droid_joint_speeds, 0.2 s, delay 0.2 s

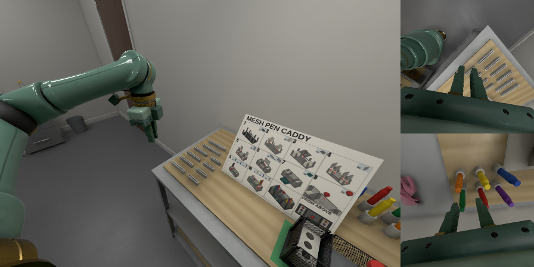R joints 113 52 -114 64 126 -89 49, 593 -467 184, 16 -5 -99, 24 97 -1, 33. L joints 113 65 -87 109 149 -131 14, 431 333 279, 0 0 -100, 98 18 0, 13. Torso joints 331. Base. Camera 150 35 546, 76 33 -56, 39 -92 0

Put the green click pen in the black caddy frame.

[-0.09, -0.09, 0.03, -0.23, 0.01, 0.05, -0.04, 0.70, 0.00, 0.00, 0.00, 0.00, 0.00, 0.00, 0.00, 0.88, 0.000, 0.000, 0.000, 0.00]
